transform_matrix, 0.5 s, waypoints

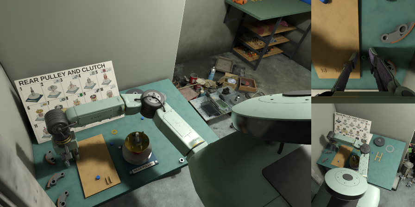R 598 433 877, 0 0 -100, 2 100 0, 31. Base. Camera 51 379 1699, 60 -37 -71, -46 -88 7
matrix: -1.000 0.020 -0.003 0.598 0.020 1.000 -0.005 0.433 0.003 -0.005 -1.000 0.877; gripper: 0.031
base: 0.000 0.000 0.000

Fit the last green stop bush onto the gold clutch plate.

matrix: -1.000 0.020 -0.003 0.598 0.020 1.000 -0.004 0.433 0.003 -0.004 -1.000 0.877; gripper: 0.000
